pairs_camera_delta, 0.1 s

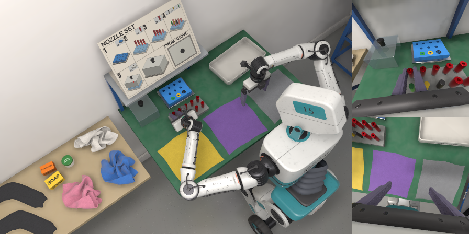R 390 -108 1815, 9 46 88, 81 -55 20, 128. L -12 -16 1940, -39 -23 89, 81 -55 21, 20. Base. Camera 1763, -9 -46 -88

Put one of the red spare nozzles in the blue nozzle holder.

L: grip=-7 | base forward=+0 left=+0 turn_left=+0.0
